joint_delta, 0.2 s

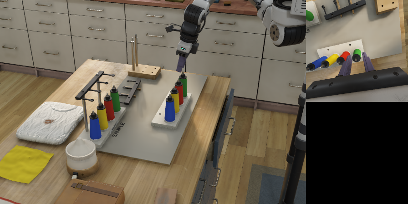R joints 53 107 -86 134 -87 79 81, 616 92 158, 21 0 -98, 1 -100 0, 32. Torso joints 624. Base. Camera 234 1516 897, 28 -80 -52, -95 -33 -1

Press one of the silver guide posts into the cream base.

R503509511470518511502506 B500500500
